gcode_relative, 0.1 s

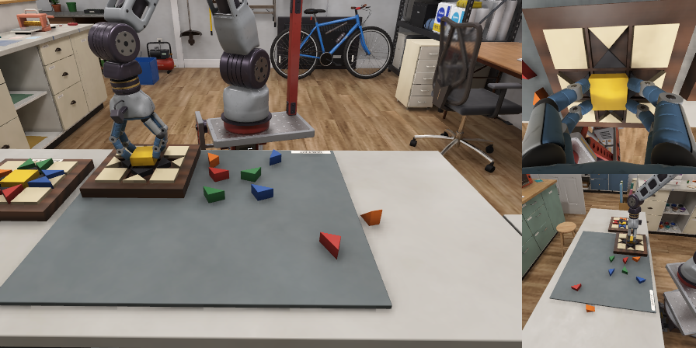R 603 -324 72, -2 7 -100, -28 -96 -6, 51, tips 19 -34 146, 18 34 146, -18 33 147, -18 -34 146. Camera 1404 -242 443, -83 22 -50, 26 97 0

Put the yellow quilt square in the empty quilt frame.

G91 G1 X-0.2 Y-0.3 Z-2.2 A0.0 B0.0 C0.0 S36.3
